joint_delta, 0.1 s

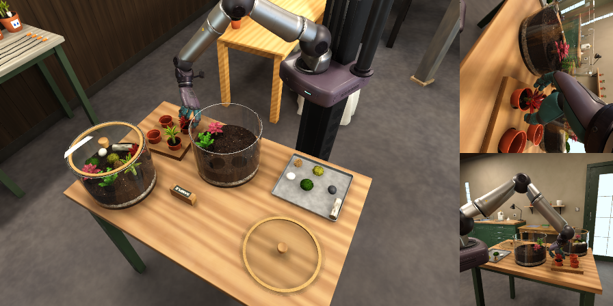R joints 21 58 -23 85 -111 -69 -7, 552 -201 83, 50 -3 -86, -9 99 -9, 66, tips 15 6 125, 24 86 126, 6 87 126, -10 40 66, -21 39 59. Torso joints 785. Base. Camera 924 678 930, -36 -55 -75, -81 59 -4

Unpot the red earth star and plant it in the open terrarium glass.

R500500500500500500500488t499503500i500494500m500494500l499500500 B500500500
